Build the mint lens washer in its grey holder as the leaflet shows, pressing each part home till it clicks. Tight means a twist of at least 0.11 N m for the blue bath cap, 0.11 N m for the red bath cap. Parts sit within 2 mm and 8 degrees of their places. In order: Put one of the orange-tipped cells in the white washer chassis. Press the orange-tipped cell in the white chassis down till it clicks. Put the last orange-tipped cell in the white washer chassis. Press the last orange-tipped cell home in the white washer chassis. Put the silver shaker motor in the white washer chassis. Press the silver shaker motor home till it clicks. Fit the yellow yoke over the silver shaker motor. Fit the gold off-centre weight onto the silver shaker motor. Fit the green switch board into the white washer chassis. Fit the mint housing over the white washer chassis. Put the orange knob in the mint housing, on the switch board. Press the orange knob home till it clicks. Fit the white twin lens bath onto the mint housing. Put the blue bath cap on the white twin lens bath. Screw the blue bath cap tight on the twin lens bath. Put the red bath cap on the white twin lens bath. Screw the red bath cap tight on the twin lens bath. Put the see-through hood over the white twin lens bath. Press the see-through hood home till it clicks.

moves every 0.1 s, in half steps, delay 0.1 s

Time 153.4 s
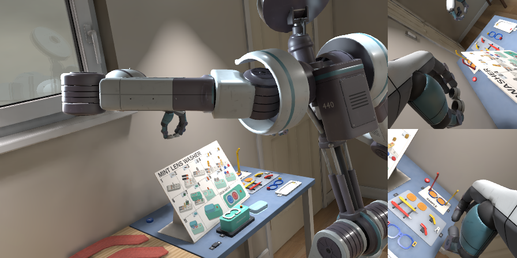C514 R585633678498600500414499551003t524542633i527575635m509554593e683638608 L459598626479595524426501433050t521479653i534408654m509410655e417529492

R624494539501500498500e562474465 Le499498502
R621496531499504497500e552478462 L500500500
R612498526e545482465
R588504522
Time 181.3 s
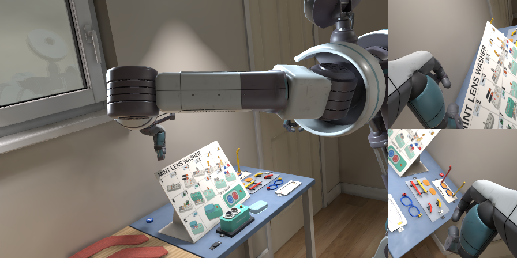C514 R607633679500600500404500527003t524542633i527575635m509554593e708630611 L446613589503600503500503400021t524471634i525413635m509446593e456530453

L421594522501532508500
L434606517503530510500e492576556
L446614514503526510500e496574554
L454620514504524512500e499578553
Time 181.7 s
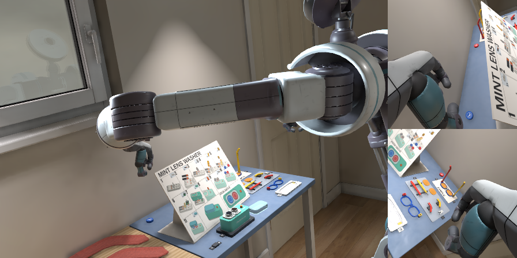C514 R607633679500600500404500527003t524542633i527575635m509554593e708630611 L428631594501600503477503403021t524471634i525413635m509446593e454546465

L461628514504522512500e505586552
L467628516503520510500e510586556
L475622519504518508500e515584559
L485622518503516507500e519582560
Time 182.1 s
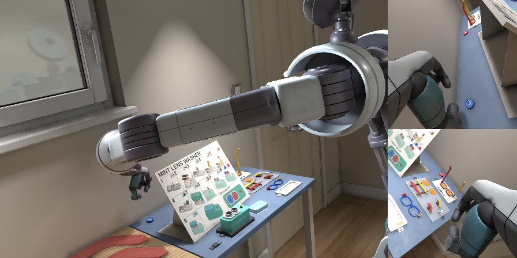C514 R607633679500600500404500527003t524542633i527575635m509554593e708630611 L419656597495600506462504408021t524471634i525413635m509446593e454563477

L493602517501512506500e519570553
L500578514e517552542
L503548510500504503500e512530525
L502520504
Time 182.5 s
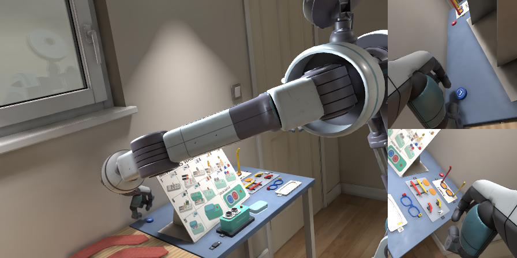C514 R607633679500600500404500527003t524542633i527575635m509554593e708630611 L416675600493599508454504411021t524471634i525413635m509446593e458578488

hold
hold
hold
L506504509
